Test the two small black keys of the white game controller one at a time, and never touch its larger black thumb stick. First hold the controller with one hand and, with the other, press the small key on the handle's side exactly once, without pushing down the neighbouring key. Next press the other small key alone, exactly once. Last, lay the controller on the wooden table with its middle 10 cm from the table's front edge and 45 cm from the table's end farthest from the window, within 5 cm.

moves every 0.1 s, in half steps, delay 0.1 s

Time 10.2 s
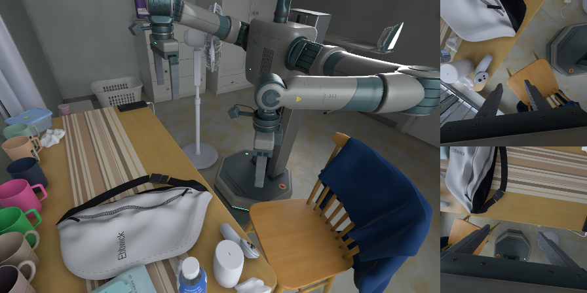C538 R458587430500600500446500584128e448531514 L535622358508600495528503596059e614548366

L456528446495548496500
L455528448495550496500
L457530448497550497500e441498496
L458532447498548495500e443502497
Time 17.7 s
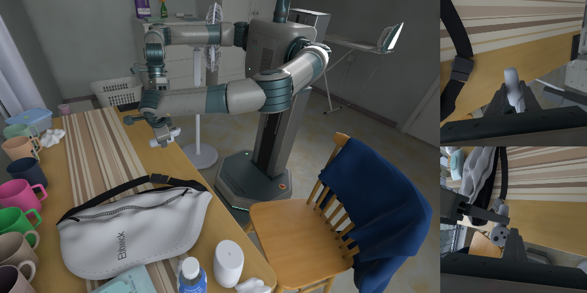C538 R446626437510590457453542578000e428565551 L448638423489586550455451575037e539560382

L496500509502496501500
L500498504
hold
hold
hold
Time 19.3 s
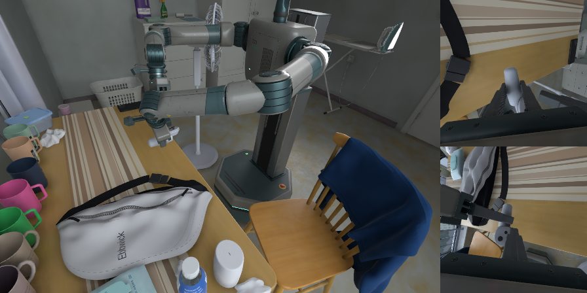C538 R447626437510590457453542577000e428566550 L448639424488586550453451573037e539561382

R508504491
R508504492
R508504492
R508504492
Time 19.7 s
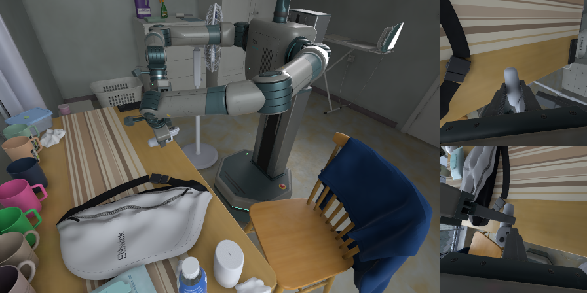C538 R448628435510590457453542577000e428566548 L448639424488586550453451573037e539561382

R508504492
R508504492
R508504492
R508504492
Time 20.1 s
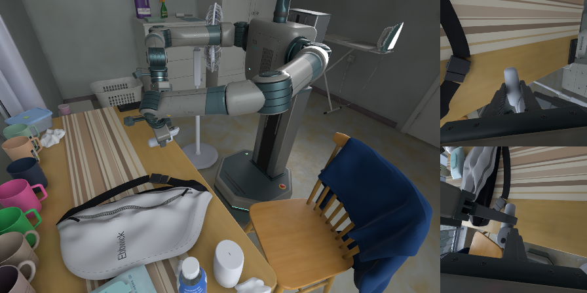C538 R450629433510590457453542577000e429567546 L448639424488586550453451573037e539561382

R508504492
R508504492
R508504492
R508504492
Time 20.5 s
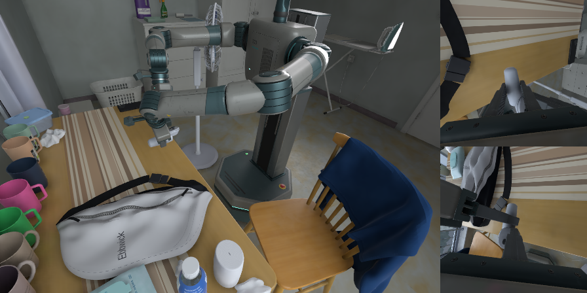C538 R451630432510590457453542577000e429568545 L448639424488586550453451573037e539561382

R507502494
R509502495
R509502495
hold
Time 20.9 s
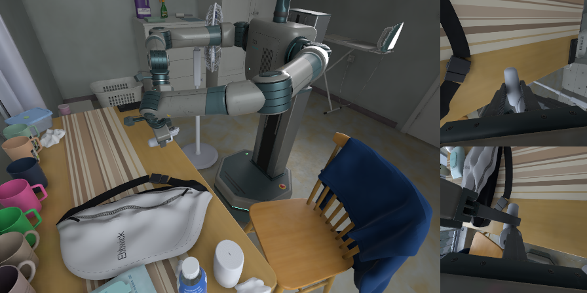C538 R451630431509590458453542578000e430568543 L448639424488586550454450574037e539561382

R501498503
R500496504
hold
hold
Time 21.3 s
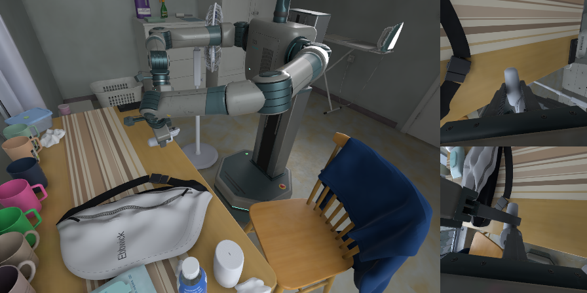C538 R451630431510590457453542578000e430568543 L448639424488586550454451574037e539561382

R502498501
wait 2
R498494505
R495488511
R491488520
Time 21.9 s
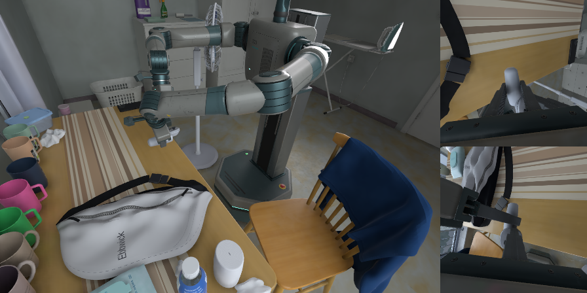C538 R451630431510590457453542577000e430568544 L448639424488586550453451573037e539561382

R492490527
R497494531
R503498534
R506500527
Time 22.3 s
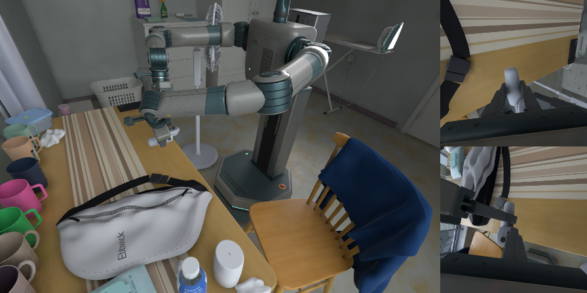C538 R450629436510590457453542577000e428568549 L448639424488586550453451573037e539561382

hold
hold
hold
hold
R504500500499498502500
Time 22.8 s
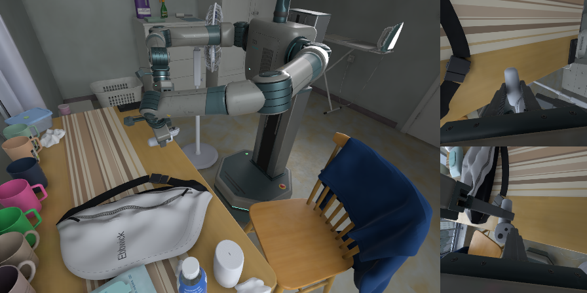C538 R450629438510590457453542577000e428568550 L448639424488586550453451573037e539561382

R505502498499498506500
R508504497500498511500
R508504497500498511500
R509504495499498508500
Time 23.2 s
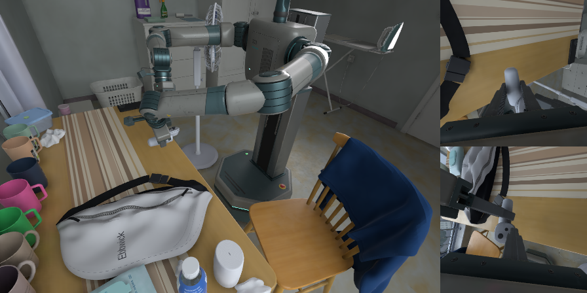C538 R451630437506590457450540577000e428567549 L448639424488586550453451573037e539561382

R507502494
R507504494
R507504494
R507504494
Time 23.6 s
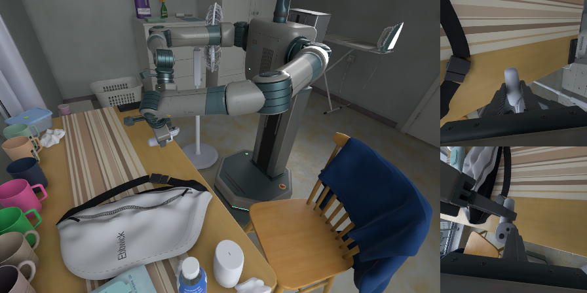C538 R452631436505590457449539576000e429568548 L448639424488586550453451573037e539561382

R507502494
R507502494
R506502496
R506502496
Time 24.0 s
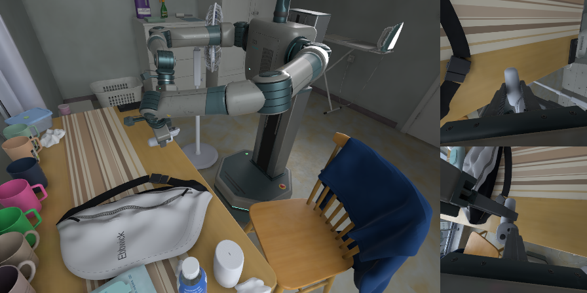C538 R453631435505590457449539576000e429568546 L448639424488586550454451574037e539561382

hold
R501498503 L501496503500500500500
L501496503
hold
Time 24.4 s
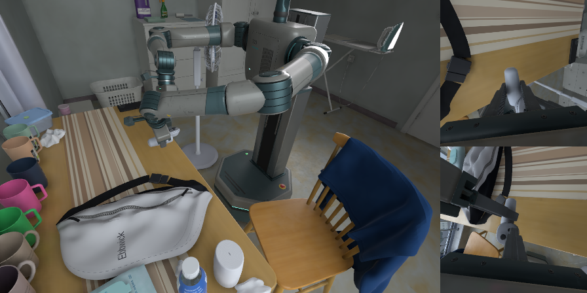C538 R453631435505590457449539576000e429568546 L448639424488586550454451574037e538561382

hold
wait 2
R498494505
R494488513
R490484518
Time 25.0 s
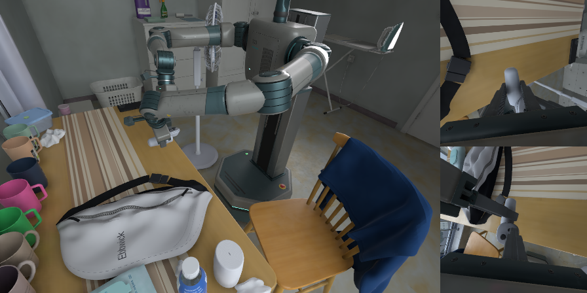C538 R453631435505590457449539576000e429568547 L448639424488586550454451574037e538561382

R487482519
R491486516
hold
hold
